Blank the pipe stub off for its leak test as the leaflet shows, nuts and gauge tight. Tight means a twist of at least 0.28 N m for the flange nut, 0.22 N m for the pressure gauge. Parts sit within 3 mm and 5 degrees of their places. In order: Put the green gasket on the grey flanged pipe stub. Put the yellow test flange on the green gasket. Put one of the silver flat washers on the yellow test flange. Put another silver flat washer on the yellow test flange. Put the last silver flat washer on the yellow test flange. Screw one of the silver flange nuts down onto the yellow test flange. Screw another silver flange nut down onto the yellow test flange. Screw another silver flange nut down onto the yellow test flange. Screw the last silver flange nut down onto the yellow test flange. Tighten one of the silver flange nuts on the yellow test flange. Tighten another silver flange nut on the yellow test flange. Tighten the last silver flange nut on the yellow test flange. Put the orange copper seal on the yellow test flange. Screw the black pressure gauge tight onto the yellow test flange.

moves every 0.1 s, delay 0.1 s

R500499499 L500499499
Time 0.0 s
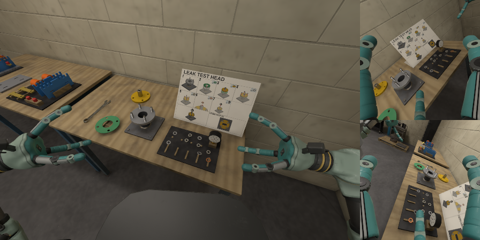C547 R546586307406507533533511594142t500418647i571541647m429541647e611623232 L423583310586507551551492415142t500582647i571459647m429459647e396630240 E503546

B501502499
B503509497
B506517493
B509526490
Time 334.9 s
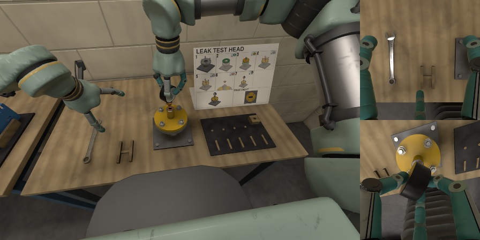C552 R489580342499600501580501441025t500470647i513509645m486509645e559516326 L428590334493588547580477556142t500582647i571459647m429459647e370533275 E492552

R503499499
hold
hold
hold
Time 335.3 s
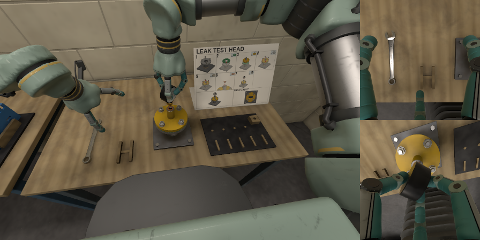C552 R490580342499600501580501441025t500470647i513509645m486509645e559516326 L428590334493588547580477556142t500582647i571459647m429459647e370533275 E492552

hold
R501500498
R502502497501500501500
R502504497502500502500
R503504497
R502505498
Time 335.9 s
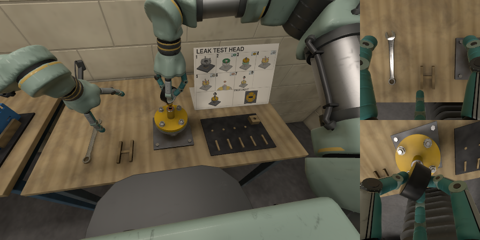C552 R490581341498600503580503441025t500470647i513509645m486509645e561517326 L428590334493588547580477556142t500582647i571459647m429459647e370533275 E492552

R502505499
R501506499
R501505499
R501505499
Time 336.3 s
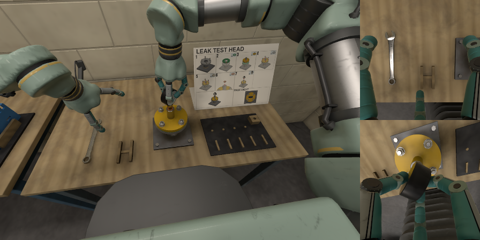C552 R490584341498600503580504441025t500470647i513509645m486509645e561518327 L428590334493588547580477556142t500582647i571459647m429459647e370533275 E492552

R501505499
R501504498
R501498499
R501498499
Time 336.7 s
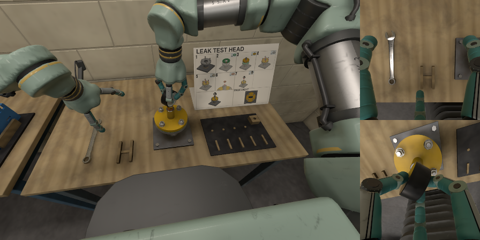C552 R490585342497600503580504440025t500470647i513508645m487508645e561519327 L428590334493588547580477556142t500582647i571459647m429459647e369533276 E492552

hold
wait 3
R501499498
R501499498500505500500
R500498497500511500500
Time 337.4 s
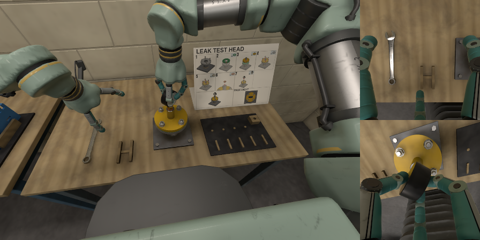C552 R490585341498600503580504439025t500470647i513508645m487508645e561519327 L428590334493588547580477556142t500582647i571459647m429459647e370533276 E492552

R500498497500517500500
R500498497500520501500
R499499497500522501500
R499499497500522500500
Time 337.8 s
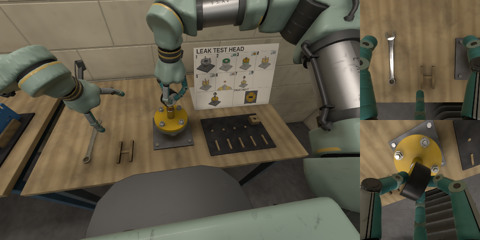C552 R490585341498600503566504425025t500470647i514508645m487508645e560519327 L428590334493588547580477556142t500582647i571459647m429459647e370533275 E492552

R499498497500522500500
R499498497500521500500
R500498498500515500500
hold
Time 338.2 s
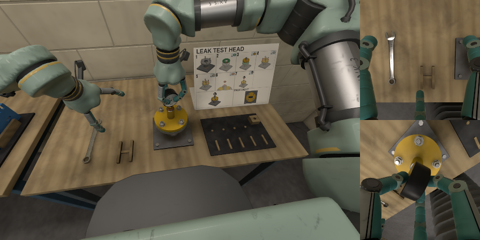C552 R489585340499600503541503409025t500470647i514508645m487508645e559520328 L428590334493588547580477556142t500582647i571459647m429459647e370533275 E492552

hold
hold
R501498499499500500500t500510497i499496498m501496499
R501498499497500500500t500501500i499500500m501500500
R501497499t500498500i501501500m499501500
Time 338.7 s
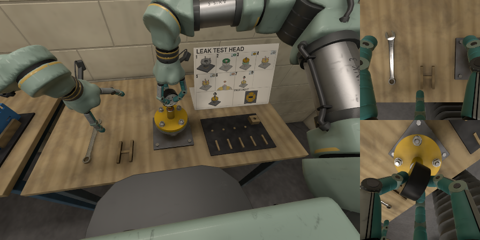C552 R489585341499600502540502408026t500469647i514509645m487509645e559520328 L428590334493588547580477556142t500582647i571459647m429459647e370533275 E492552

R501496498t500497500i503501500m497501500
R501495499t500497500i504501500m496501500
R501494499t500494499i512506501m488506501
R501495500t500487499i519510501m481510501
